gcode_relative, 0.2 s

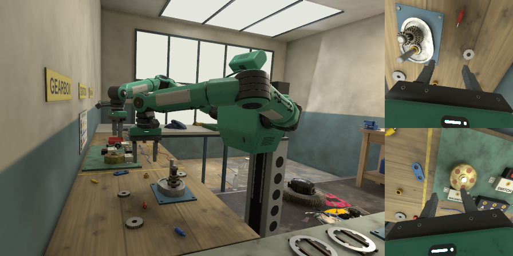R 690 -268 171, 0 0 -100, 26 -97 0, 50. L 659 106 136, -1 0 -100, 99 -14 -1, 61. Base. Camera 900 876 360, -49 -86 -12, -87 49 5

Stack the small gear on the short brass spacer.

T2 G91 G1 X34.4 Y-4.1 Z-28.1
